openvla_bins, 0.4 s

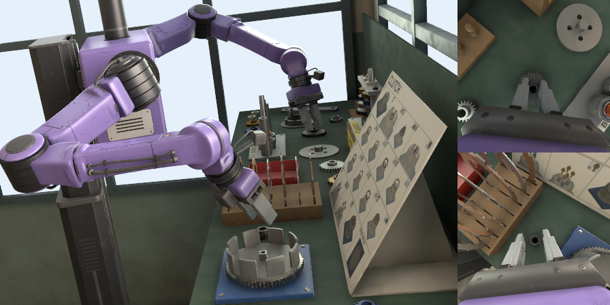R 62 119 1149, 51 65 56, 64 15 -75, 38. L 255 -78 1759, 29 95 -8, -90 24 -37, 23. Base. Camera 1341, -13 -94 -30

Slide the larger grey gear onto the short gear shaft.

128 128 128 128 128 128 102 123 94 116 128 126 128 1 128 128 128
